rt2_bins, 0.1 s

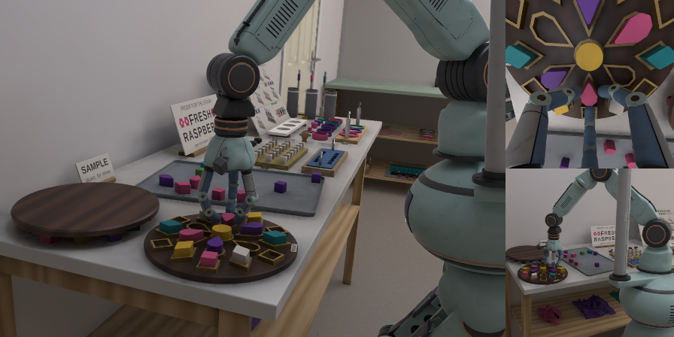R 340 373 39, -1 0 -100, 98 -19 -1, 30, tips 0 -23 146, 20 11 147, -20 11 146. Base. Camera -58 1112 365, 41 -87 -27, -89 -44 5

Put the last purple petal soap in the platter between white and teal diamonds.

0 129 127 134 128 128 124 201 128 128 128 128 128 128 128 128 128 128 128 128
